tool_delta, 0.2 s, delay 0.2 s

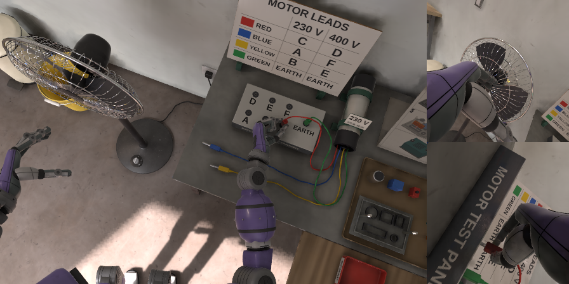R 228 1052 318, 84 17 52, -53 3 85, 4, tips 11 32 124, 17 56 126, 7 45 62, -10 43 55. L -360 782 165, 75 49 44, 52 -4 -85, 96, tips 15 12 123, 21 -106 124, 4 -106 125, -13 -107 122. Base. Camera 1132, 1 97 24, 100 -1 0

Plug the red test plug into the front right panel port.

R518501503500501499496t511531487i506470483m500500500r500500500 L500499501
